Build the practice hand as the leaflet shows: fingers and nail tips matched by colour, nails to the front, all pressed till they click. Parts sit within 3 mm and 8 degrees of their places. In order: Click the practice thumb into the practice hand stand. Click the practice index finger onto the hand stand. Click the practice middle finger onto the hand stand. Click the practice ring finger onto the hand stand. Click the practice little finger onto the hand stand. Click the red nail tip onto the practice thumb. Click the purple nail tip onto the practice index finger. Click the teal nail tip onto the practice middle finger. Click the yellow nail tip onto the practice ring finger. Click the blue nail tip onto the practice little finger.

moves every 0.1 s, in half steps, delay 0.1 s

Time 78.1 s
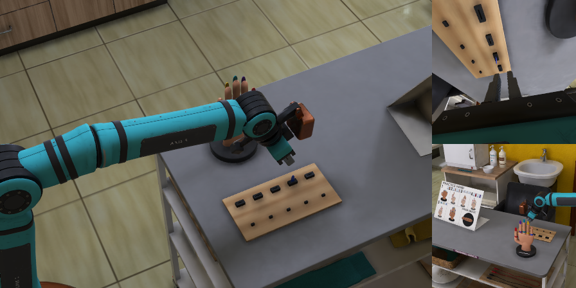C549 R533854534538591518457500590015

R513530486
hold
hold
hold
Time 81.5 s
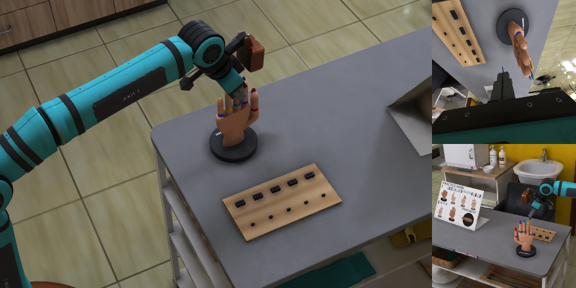C549 R498812559537591521450501586000

R429520546
R459530527
hold
hold
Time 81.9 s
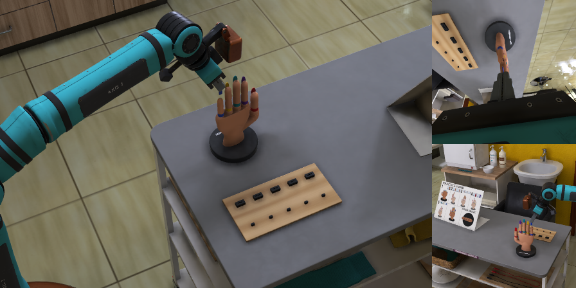C549 R489816565536591522449500586000

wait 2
R497498498
R497502498
R497506498
R497510498
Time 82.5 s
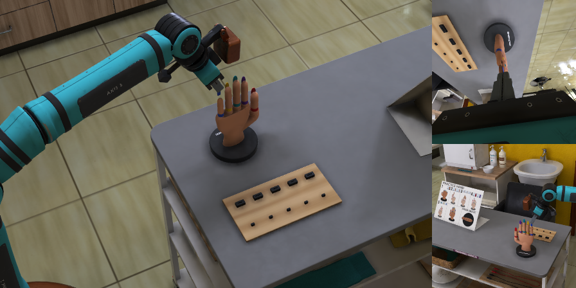C549 R489816565536591522449500586000

R497512498
R498512496
R499512495
R499512495
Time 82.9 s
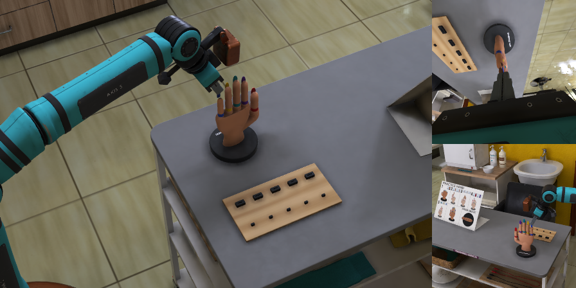C549 R489818565536591522449500586000

R500512496
R499512497
R499514497
R498514499
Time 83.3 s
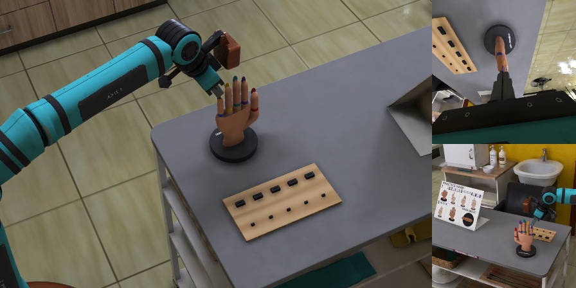C549 R489820565536591522449500586000

R498516499
R498518499
hold
hold
